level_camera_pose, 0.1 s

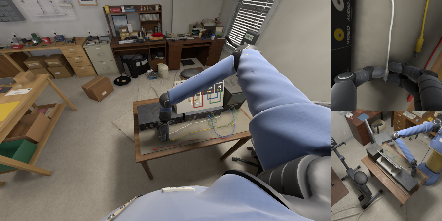R -32 792 429, -11 99 -5, 40 -1 -92, 6, tips 0 -16 159, 15 14 160, -15 12 160. Base. Camera 807, 0 75 66, 100 0 0
R492698357489599495540499408006t500500500i500500500m500500500 B500500500

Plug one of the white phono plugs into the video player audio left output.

R492698357489599495540499408000t500501500i500495500m500498500
